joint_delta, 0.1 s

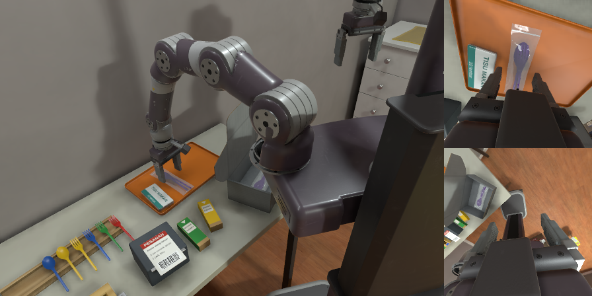R joints -13 -5 8 122 0 55 13, 326 -127 426, 0 0 -100, 0 -100 0, 94. L joints 35 67 18 72 0 24 4, 424 443 46, -1 -1 -100, 63 -78 0, 66. Torso joints 819. Base. Camera -445 404 796, 78 -14 -61, -21 -98 -5

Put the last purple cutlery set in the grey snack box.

R500499500501500500500500 L501546497463500491499500 B500500500
